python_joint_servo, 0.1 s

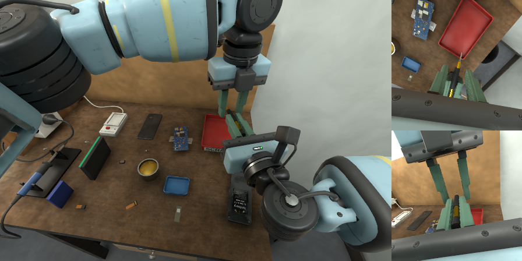R joints 121 33 -106 133 -17 -82 -79, 543 -36 147, 94 34 0, 34 -94 0, 12. L joints 139 2 -89 66 102 -97 85, 568 -27 156, -1 0 -100, 35 -94 0, 32. Torso joints 269. Base. Head 8 45. Camera 236 11 411, 70 10 -71, 14 -99 0
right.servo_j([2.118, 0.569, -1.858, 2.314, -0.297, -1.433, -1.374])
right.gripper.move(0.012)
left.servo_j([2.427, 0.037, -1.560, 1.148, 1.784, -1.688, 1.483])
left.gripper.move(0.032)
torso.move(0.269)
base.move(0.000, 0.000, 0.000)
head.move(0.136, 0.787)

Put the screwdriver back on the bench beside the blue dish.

right.servo_j([2.116, 0.569, -1.859, 2.313, -0.298, -1.433, -1.373])
right.gripper.move(0.000)
left.servo_j([2.424, 0.039, -1.567, 1.154, 1.785, -1.678, 1.485])
